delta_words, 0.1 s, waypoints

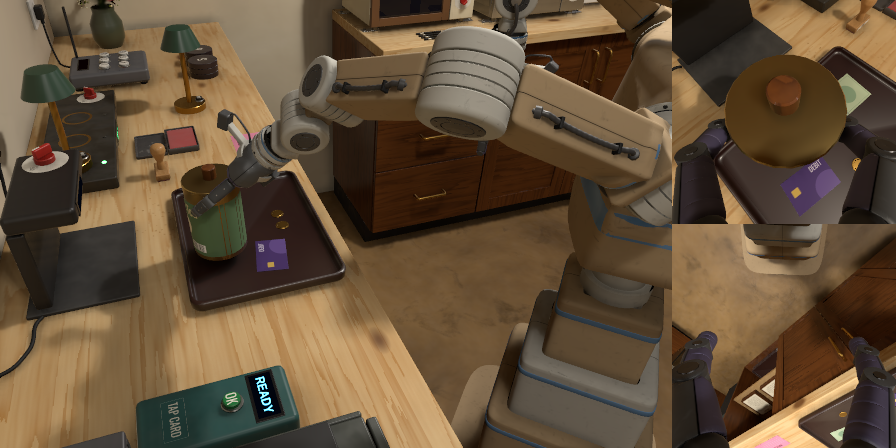R 283 450 918, 0 100 0, -44 0 -90, 126, tips 0 -74 146, 0 74 147. L -197 486 755, -66 69 30, 41 -1 91, 77, tips 0 49 146, 0 -44 147. Camera 622, 0 58 81, 100 0 0

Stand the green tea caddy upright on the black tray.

R left 1 tipaway 0 L down 2 close 15t500467495i500548485
